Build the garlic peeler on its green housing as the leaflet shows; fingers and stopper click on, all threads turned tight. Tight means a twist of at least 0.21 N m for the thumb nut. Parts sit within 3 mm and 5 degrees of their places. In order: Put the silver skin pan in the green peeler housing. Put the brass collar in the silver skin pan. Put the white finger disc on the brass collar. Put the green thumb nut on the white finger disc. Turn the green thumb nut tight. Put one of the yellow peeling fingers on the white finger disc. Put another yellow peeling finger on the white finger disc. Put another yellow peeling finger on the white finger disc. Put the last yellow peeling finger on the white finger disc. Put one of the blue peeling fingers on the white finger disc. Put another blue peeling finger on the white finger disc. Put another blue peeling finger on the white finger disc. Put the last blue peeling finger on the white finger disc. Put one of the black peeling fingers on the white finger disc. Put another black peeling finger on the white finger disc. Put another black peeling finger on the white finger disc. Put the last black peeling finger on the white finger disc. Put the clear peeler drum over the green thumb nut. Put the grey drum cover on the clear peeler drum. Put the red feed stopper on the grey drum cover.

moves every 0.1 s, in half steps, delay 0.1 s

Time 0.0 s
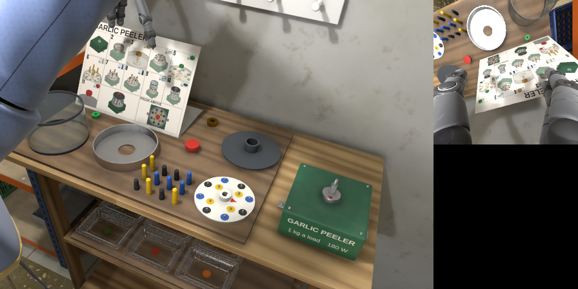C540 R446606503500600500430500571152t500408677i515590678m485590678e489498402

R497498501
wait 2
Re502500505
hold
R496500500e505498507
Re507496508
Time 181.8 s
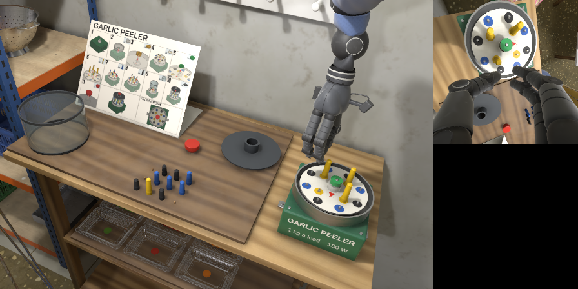C540 R572640419495597478437480425020t500478676i515522678m485520677e551502347

R394514500499478502500
R394518500501478503500
R394518500502478501500
R393518497502478501500
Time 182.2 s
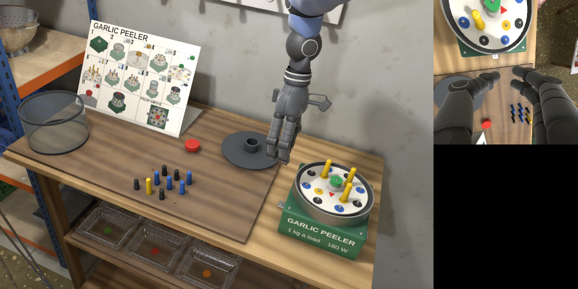C540 R550644419499598478451480415021t500477676i515522678m485521678e551502346

R392516499502478501500e496508525
R394516500500478500500e496510529
R394516500500478500500e494518533
R393520497499478502500e494524533
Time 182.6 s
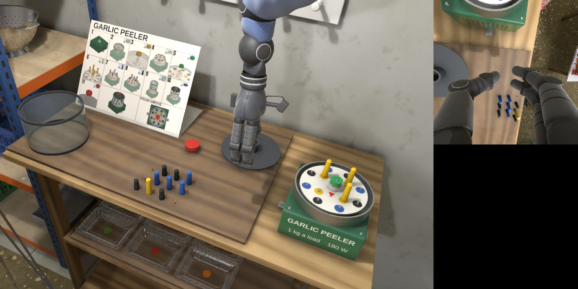C540 R527648419503598479466481408021t500477676i515522678m485521678e550503351

R394514500502478501500e491516543
R394518498502478501500e487520545
R394518500502478501500e486522552
R393520497499478502500
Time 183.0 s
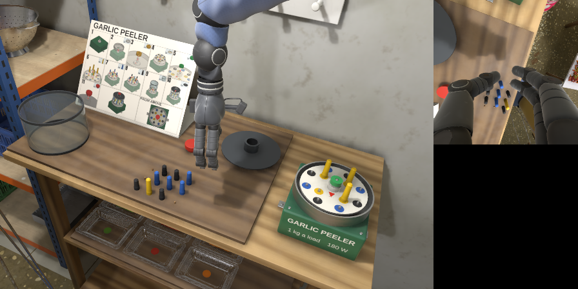C540 R504653419507598481482482403021t500477676i515522678m485521678e548507361

R394512503501476503500
R394520500502476501500
R393520497500478500500
R397520497500480500500e465536574
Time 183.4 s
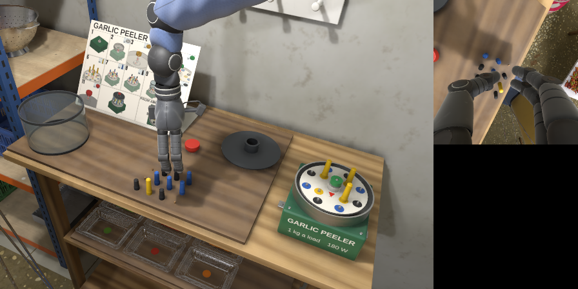C540 R482657419510598483500483401021t500477676i515522678m485521678e544513375

R412528499502480501500e466536564
R433534498502482501500
R462532500502486501500
R484526500
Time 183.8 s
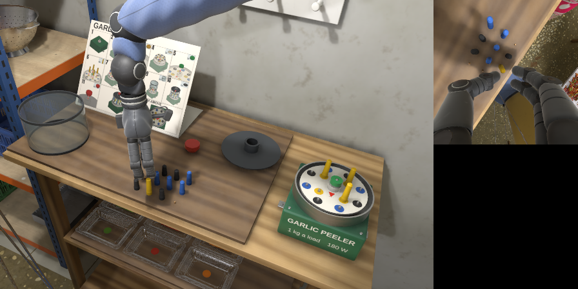C540 R465664419512598485514483402021t500477676i515522678m485521678e536521390

R498514499499498502500
hold
hold
R496496500
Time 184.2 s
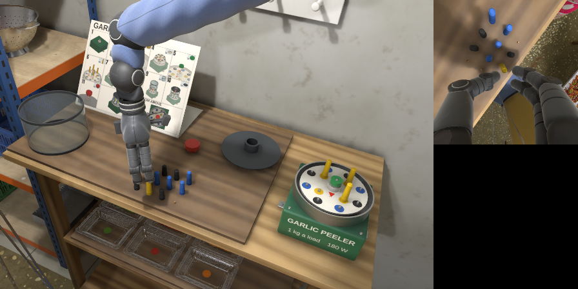C540 R465667419511598485516483403021t500477676i515522678m485521678e535524391

hold
hold
hold
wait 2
R498500499
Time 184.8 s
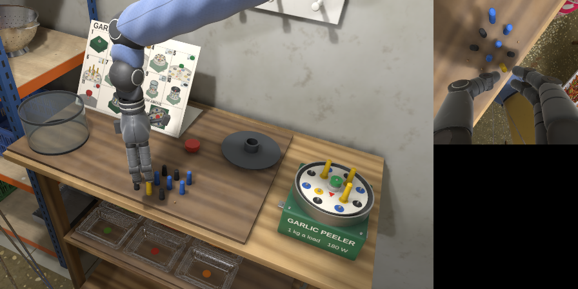C540 R465667419511598485516483403021t500477676i515522678m485521678e535524391

hold
hold
hold
R499510502
R499522502
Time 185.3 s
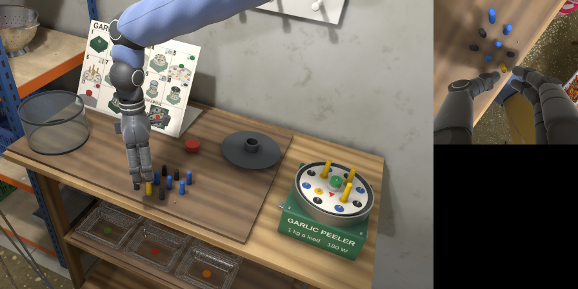C540 R465667419511598485516483403021t500477676i515522678m485521678e535525391

R500528500
R500526500t500503500i500496500m500497500
R497518501t500504500m500496500
R496508500i500495500m500496500
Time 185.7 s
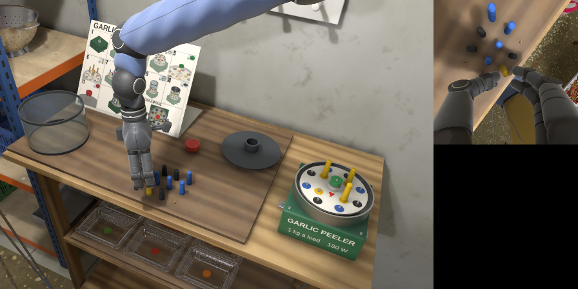C540 R465673419511598485516483403021t500478676i515521678m485521678e535529391

Rt500504500i500495500m500496500
Rt500504500i500495500m500496500
Rt500504500i500495500m500496500
Rt500504500i500495500m500496500
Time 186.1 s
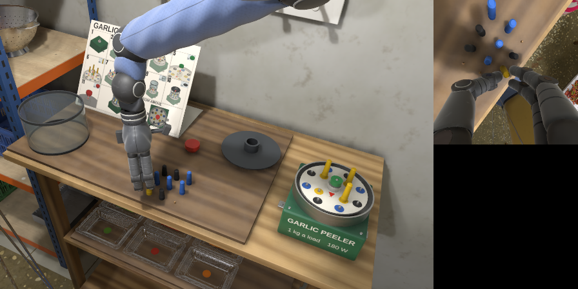C540 R465674419511598485516483403010t500483676i515515678m485516678e534530391

Rt500499500i500501500m500496500
R497498501m500496500
Ri500501499m500496500
Rm500496500
